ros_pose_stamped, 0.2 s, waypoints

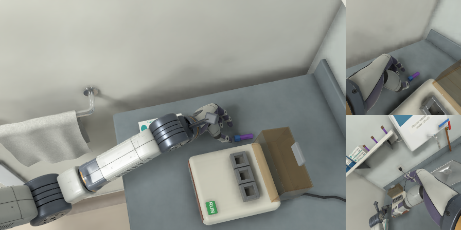R 503 28 355, 44 85 -30, 88 -47 -4, 96, tips 15 -12 123, 21 106 124, 4 106 125, -13 107 122, -28 104 102. L 723 412 37, 61 -30 -74, -33 -94 10, 19, tips 15 -23 125, 15 -71 126, 6 -43 75, -10 -40 66, -22 -39 59. Camera 520 29 914, 7 47 -88, 98 -22 -4
right_pose: {position: {x: 0.5031, y: 0.0280, z: 0.3546}, orientation: {x: -0.696, y: -0.406, z: -0.498, w: 0.319}}
right_gripper: {position: 0.0960}
right_thumb: {thumb_x: 0.0149, thumb_y: -0.0120, thumb_z: 0.1231}
right_index: {index_x: 0.0211, index_y: 0.1056, index_z: 0.1242}
right_middle: {middle_x: 0.0039, middle_y: 0.1063, middle_z: 0.1253}
right_ring: {ring_x: -0.0126, ring_y: 0.1067, ring_z: 0.1216}
right_little: {little_x: -0.0281, little_y: 0.1044, little_z: 0.1022}
left_pose: {position: {x: 0.7229, y: 0.4120, z: 0.0367}, orientation: {x: 0.921, y: -0.141, z: 0.346, w: 0.108}}
left_gripper: {position: 0.0187}
left_thumb: {thumb_x: 0.0145, thumb_y: -0.0233, thumb_z: 0.1248}
left_index: {index_x: 0.0153, index_y: -0.0705, index_z: 0.1257}
left_middle: {middle_x: 0.0061, middle_y: -0.0434, middle_z: 0.0746}
left_ring: {ring_x: -0.0099, ring_y: -0.0400, ring_z: 0.0657}
left_little: {little_x: -0.0217, little_y: -0.0392, little_z: 0.0593}

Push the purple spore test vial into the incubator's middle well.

right_pose: {position: {x: 0.5034, y: 0.0278, z: 0.3544}, orientation: {x: -0.696, y: -0.406, z: -0.498, w: 0.319}}
left_pose: {position: {x: 0.7337, y: 0.4057, z: 0.0231}, orientation: {x: 0.921, y: -0.141, z: 0.346, w: 0.108}}
left_thumb: {thumb_x: 0.0146, thumb_y: -0.0231, thumb_z: 0.1248}
left_index: {index_x: 0.0153, index_y: -0.0711, index_z: 0.1254}
left_middle: {middle_x: 0.0060, middle_y: -0.0434, middle_z: 0.0750}
left_ring: {ring_x: -0.0098, ring_y: -0.0402, ring_z: 0.0664}
left_little: {little_x: -0.0210, little_y: -0.0384, little_z: 0.0597}
